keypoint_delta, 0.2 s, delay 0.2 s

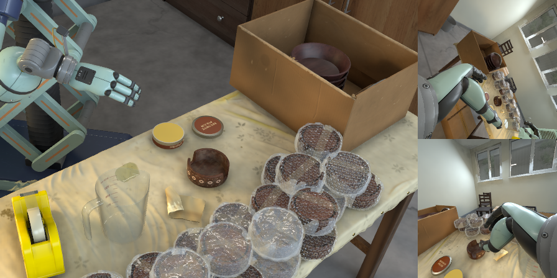R -116 795 1062, 63 68 37, 71 -33 -62, 34, tips 15 22 124, 21 71 125, 4 71 125, -12 71 122. L -65 697 1680, -2 12 -99, -92 -39 -3, 96, tips 15 12 123, 21 -106 124, 4 -106 125, -13 -107 122. Camera 1061, 6 66 75, 100 -9 0

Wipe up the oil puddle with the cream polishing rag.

R550538501497533427487525435t500501500i500500500m500500499r500500500 L500500501500500500500500500
